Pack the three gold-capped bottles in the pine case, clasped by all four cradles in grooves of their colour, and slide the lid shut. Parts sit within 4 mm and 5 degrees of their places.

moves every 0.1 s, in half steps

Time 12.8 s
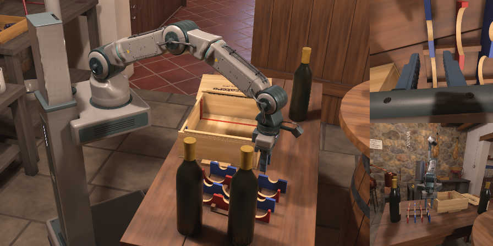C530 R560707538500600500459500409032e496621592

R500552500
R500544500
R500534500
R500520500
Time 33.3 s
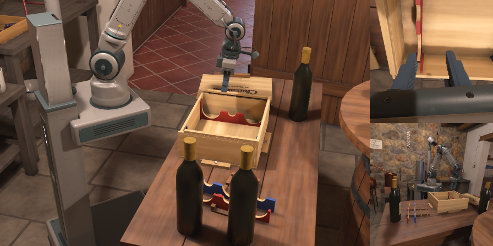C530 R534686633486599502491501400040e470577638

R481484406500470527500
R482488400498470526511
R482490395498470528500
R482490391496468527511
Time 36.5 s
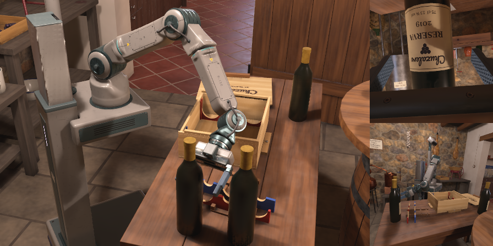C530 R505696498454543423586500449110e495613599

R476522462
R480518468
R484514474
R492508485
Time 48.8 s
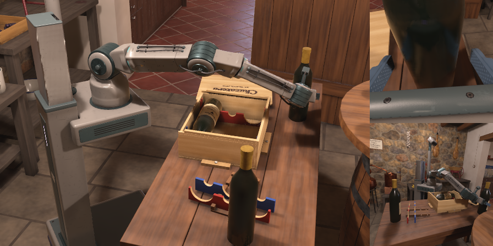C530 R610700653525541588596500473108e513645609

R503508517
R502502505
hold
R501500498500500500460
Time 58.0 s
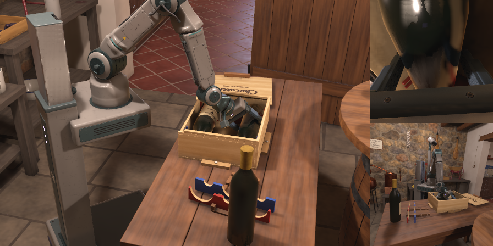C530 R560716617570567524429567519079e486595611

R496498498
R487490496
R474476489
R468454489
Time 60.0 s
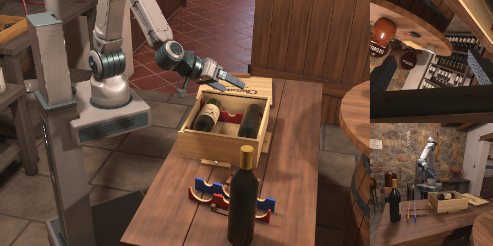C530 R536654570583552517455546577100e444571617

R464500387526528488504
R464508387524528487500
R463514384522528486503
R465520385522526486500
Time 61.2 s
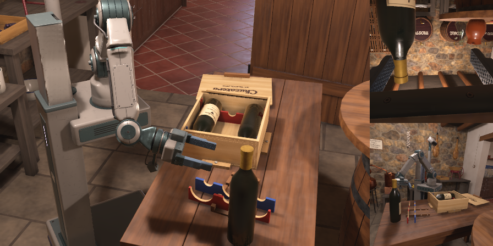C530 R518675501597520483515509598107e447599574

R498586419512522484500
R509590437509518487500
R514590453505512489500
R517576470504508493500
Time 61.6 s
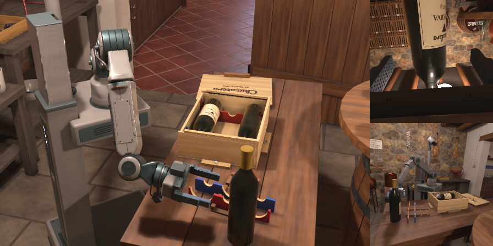C530 R519693489596512474526501596107e448617561

R513556482
R509528495
R503510499
hold
hold
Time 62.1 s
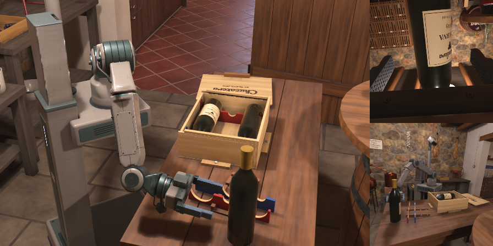C530 R521699488595512473527500596107e450624558

R515500496
R533502492
R553506488
R558508486
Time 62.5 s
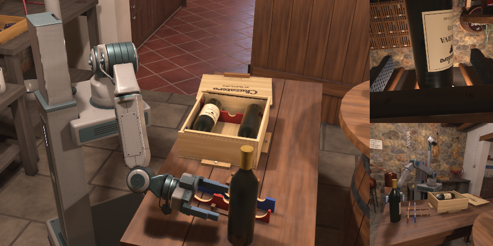C530 R526699486595512473527500596107e452626558

R555506487
R546504487
R539504488
R531504491
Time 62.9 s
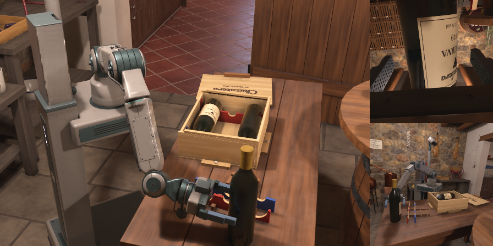C530 R536701483596512473527500596107e457631558

R518502495
hold
hold
R500500500500500500460
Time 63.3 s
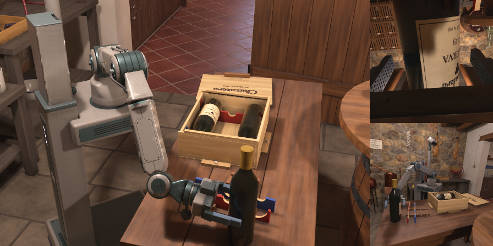C530 R539701483595512473527500596107e458633558

R500500500500500500460
R500500500500500500460
R500498500500500500460
R500498500500500500490
R500498500500500500490
R500498500500500500490
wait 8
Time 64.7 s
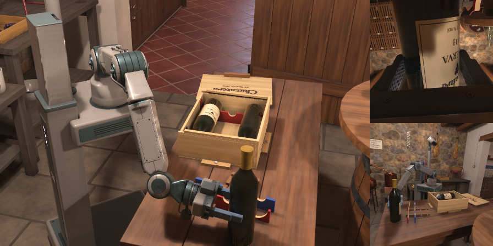C530 R539701483595512473527500596072e458633558

R500476500
R498454504499498502500
R499430520501492507500
R498424539503482513500
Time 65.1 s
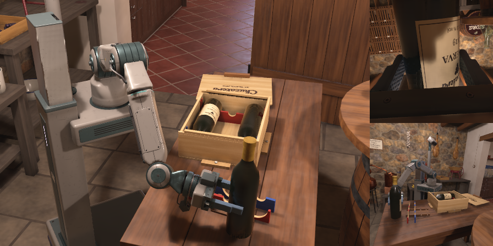C530 R538693485596517476524500597072e458626560

R501434556504476520500
R500446567502474523500
R500456578501472525500
R500460582501472525500
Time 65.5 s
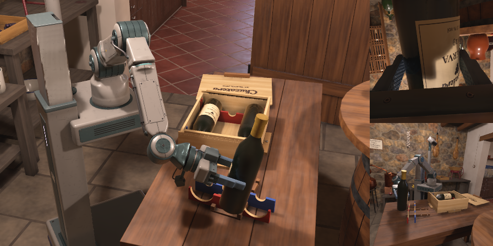C530 R538685496594533492508501600072e459613568

R500466587501470525500
R499468589499470524500
R496470589497472523500
R496470589495472524500
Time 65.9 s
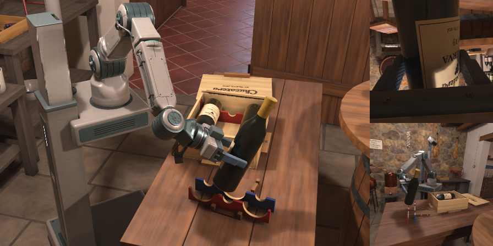C530 R538679516585552511486501599072e462602577

R495474591495472524500
R497476592495470524500
R495478591495472524500
R495480591492472525500
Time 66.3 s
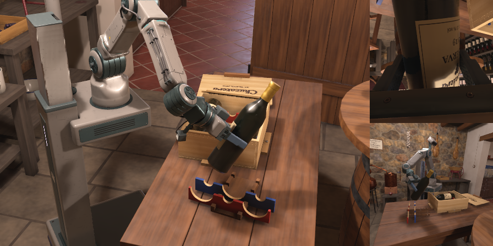C530 R538676531572566523469500595072e465594588

R493482590490472524500
R493484590489470523500
R493484588488470521500
R494486589488470521500
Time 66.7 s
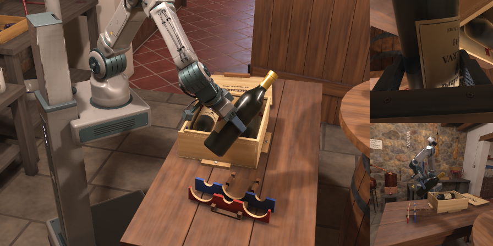C530 R537674551551580530449501586072e466587600

R493488588487472522500
R493488586485472522500
R493490583483472521500
R495492582482472518500
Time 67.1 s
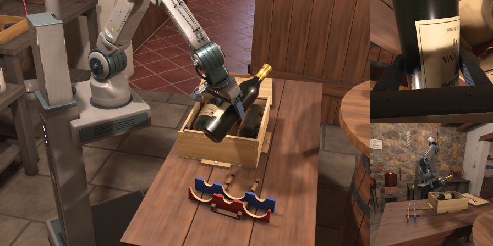C530 R535673568532591528433501574072e467581612

R493494581482472518500
R494496580482472518500
R494496575480472517500
R495500573479472516500
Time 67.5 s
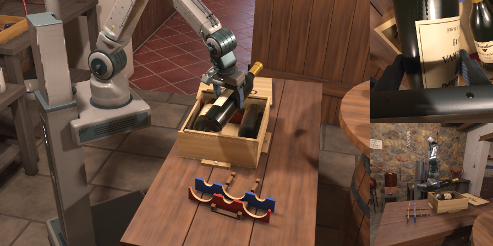C530 R535674582516597520421500562072e466577622

R495502569480472514500
R494506566480472514500
R494512562479472512500
R497518556477472511500
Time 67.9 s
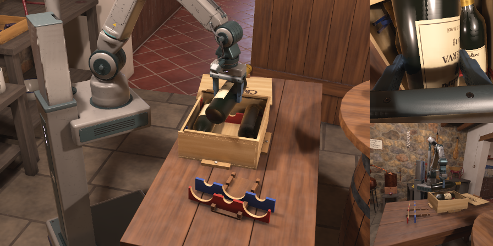C530 R534677596502600504410500543072e466576631

R497524547478472509500
R499528538478474509500
R497528523484480505500
R498522513489488504500
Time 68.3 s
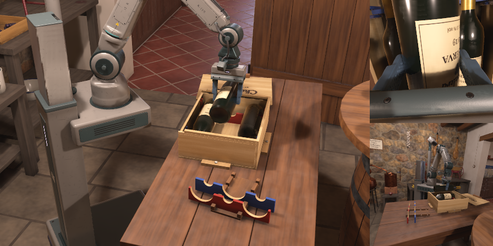C530 R534684603497599490404500527072e468576638

R496510503495494502500
hold
hold
hold
R500510500
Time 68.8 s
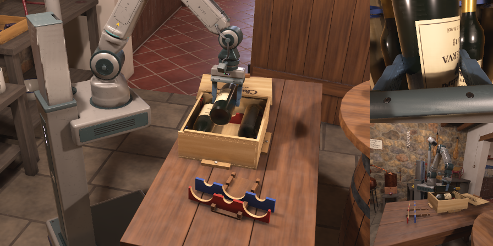C530 R534686603497599488403500526072e469577638

R500530500
R498548499
R498552499500498500500
R497556501
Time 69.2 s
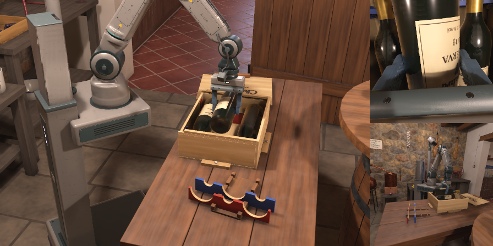C530 R534694603497599488403500526072e474580638

R499556502
R498554499
R498548499
R497536501e525520490
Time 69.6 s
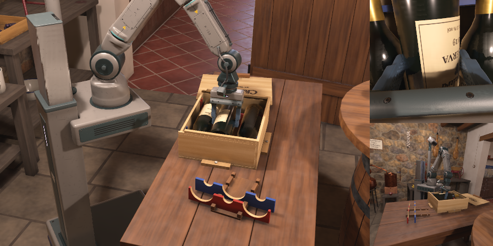C530 R534708603497599488403500525072e482585637

R499524502e518514491
R499516502e514512494
R499514502e511510496
R499510502e510510498
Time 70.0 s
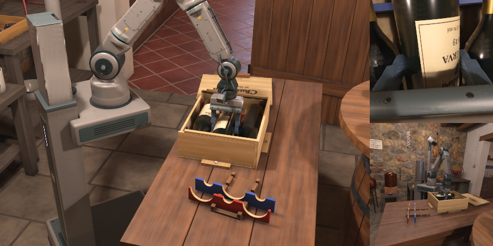C530 R534714603497599488403500525072e485587635

R500510500e508510497
R500510500e508510497
R500512500e511512496
R500506500e506506496
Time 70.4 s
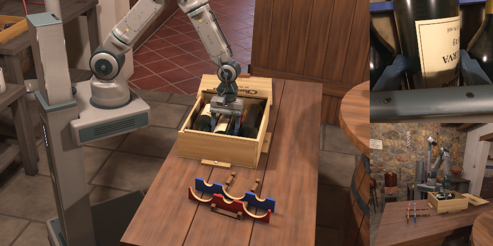C530 R534716603496599488403500525072e487589635

Re504502497
hold
hold
R500492500500500500500
hold
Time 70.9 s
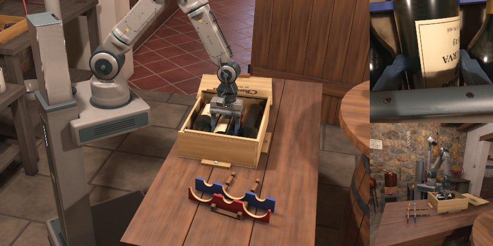C530 R534717603497599488403500525072e487589635

hold
hold
R500500500500500500510
R500502500
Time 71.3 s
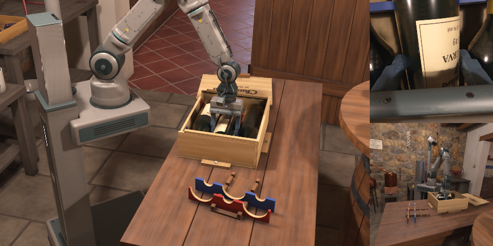C530 R534716603497599488403500525074e487589635

hold
R500504500499500502500
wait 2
R500484500
R500464500
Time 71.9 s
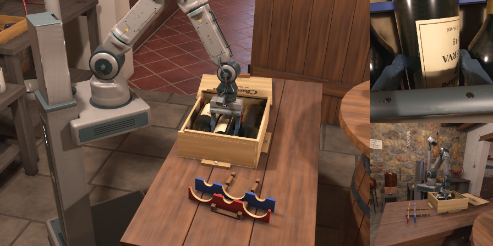C530 R534716603497599488403500525074e486588635

R500442500
R500426500
R500412500500500500496
R498404499500498500500
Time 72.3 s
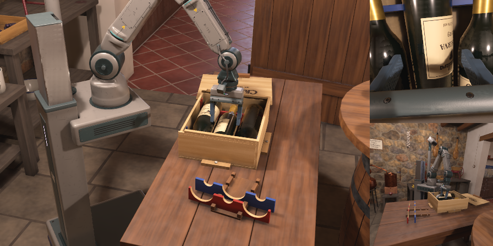C530 R534702603497599488403500525077e479582637

R497398496500492500500
R498406490502486501493
R501436471503474504500
R498470454505466504492
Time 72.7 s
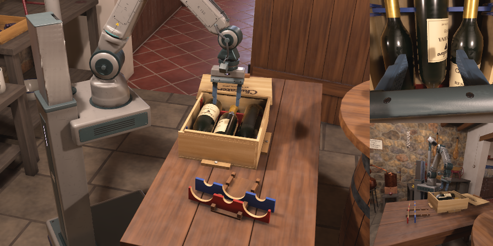C530 R533684600497599488401499516068e468576637

R496494440505460504500
R494502430504460502493
R491506424504458502500
R487508422504460502494
